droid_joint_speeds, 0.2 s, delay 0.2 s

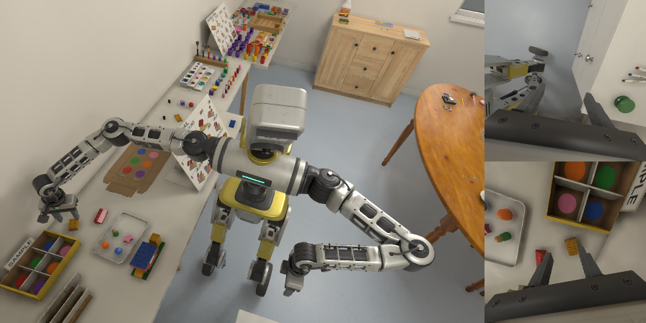R joints 62 87 -85 62 -80 69 -57, 317 -655 881, 0 1 -100, 51 -86 0, 48. L joints 96 64 -110 141 81 -79 -9, 279 210 947, 0 0 -100, 100 7 0, 74. Torso joints 451. Base. Camera 669 73 1892, -66 -14 -74, -31 95 10

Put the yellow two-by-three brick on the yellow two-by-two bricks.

[0.39, -0.16, -0.77, -0.24, 0.37, -0.22, -0.20, 0.56, 0.00, 0.00, 0.00, 0.00, 0.01, 0.00, 0.00, 0.32, -0.001, 0.000, 0.000, 0.00]
